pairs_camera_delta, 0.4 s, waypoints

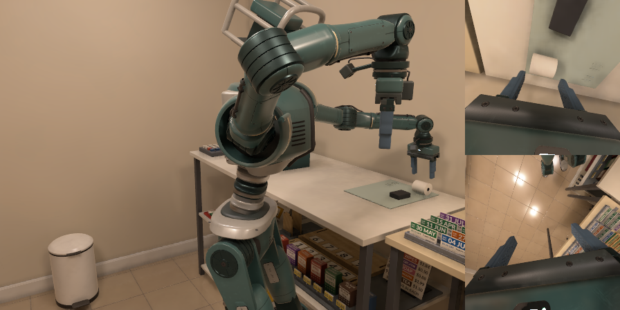R 314 -38 803, 2 97 24, 34 -24 91, 110. L 773 73 1577, 16 94 31, -49 -20 85, 67. Base. Camera 562, -2 -97 -24

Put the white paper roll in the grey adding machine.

R: position x=+0 y=+0 z=+0 | L: position x=+0 y=+53 z=+11 rotation rx=-0.1 ry=+0.8 rz=+0.0 | base forward=+0 left=+0 turn_left=+0.0
